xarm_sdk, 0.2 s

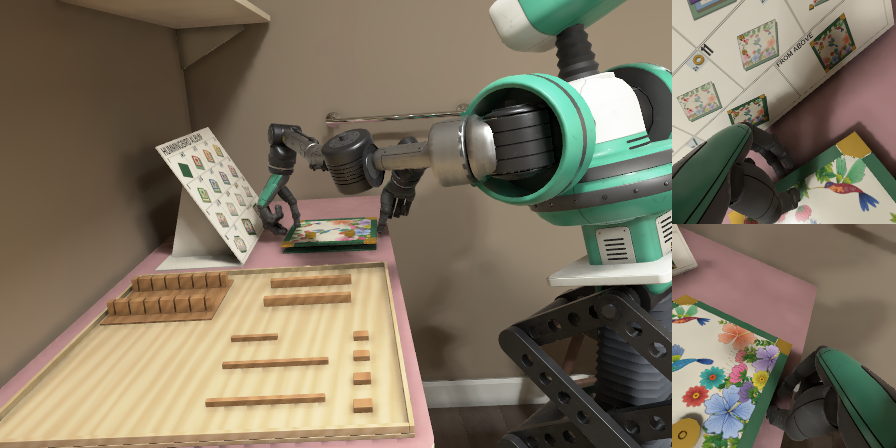R 542 42 24, 22 21 -95, 69 -72 0, 4, tips 19 33 125, 16 61 126, 6 43 75, -10 40 66, -21 39 59. L 706 194 34, -30 -30 -91, -66 -62 42, 22, tips 15 -28 124, 24 -65 125, 7 -64 125, -10 -40 66, -21 -39 59. Base. Camera -362 981 385, 73 -64 -26, -67 -74 -7
right.set_servo_cartesian([541.7, 41.5, 24.4, -180.0, -17.5, 43.8])
right.set_gripper_position(36)
right.move_thumb(18.8, 33.1, 125.0)
right.move_index(15.5, 61.0, 125.8)
right.move_middle(6.5, 43.4, 74.6)
right.move_ring(-10.0, 40.1, 65.8)
right.move_little(-21.0, 38.5, 59.1)
left.set_servo_cartesian([705.5, 194.2, 34.5, 155.0, -0.8, -46.2])
left.set_gripper_position(192)
left.move_thumb(14.9, -27.8, 124.3)
left.move_index(23.5, -64.8, 125.0)
left.move_middle(6.6, -64.0, 124.5)
left.move_ring(-9.8, -40.1, 65.8)
left.move_little(-21.0, -39.2, 59.4)
base.move(0.0, 0.0, 0.0)

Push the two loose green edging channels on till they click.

right.set_servo_cartesian([541.1, 41.2, 25.1, -179.9, -17.5, 43.7])
right.set_gripper_position(34)
right.move_thumb(15.8, 32.6, 124.5)
right.move_index(15.8, 61.1, 125.0)
right.move_middle(6.4, 42.9, 73.8)
right.move_ring(-10.0, 40.2, 65.7)
right.move_little(-20.6, 38.6, 59.1)
left.set_servo_cartesian([705.7, 194.3, 35.4, 155.1, -0.8, -46.2])
left.set_gripper_position(211)
left.move_thumb(15.0, -27.1, 124.2)
left.move_index(23.7, -67.0, 125.4)
left.move_middle(6.6, -67.4, 125.0)
left.move_ring(-9.8, -40.1, 65.5)
left.move_little(-21.6, -39.2, 59.5)
base.move(0.2, 0.0, 0.0)
